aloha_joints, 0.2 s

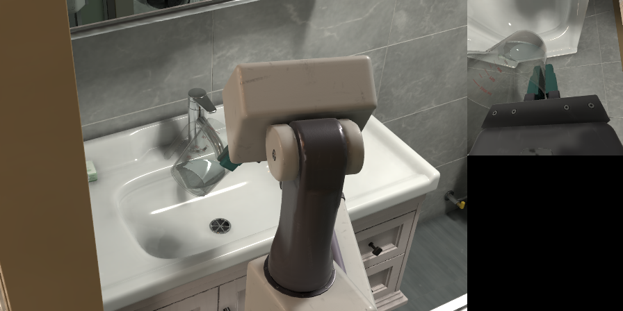R joints 24 101 100 41 -98 -103, 625 -128 186, 14 64 -75, -99 16 -5, 7. Torso joints 640. Camera -415 465 1142, 68 -40 -62, -48 -88 3
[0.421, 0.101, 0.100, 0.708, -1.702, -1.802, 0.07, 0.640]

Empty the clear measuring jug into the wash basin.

[0.357, 0.102, 0.100, 0.860, -1.726, -1.773, 0.00, 0.640]
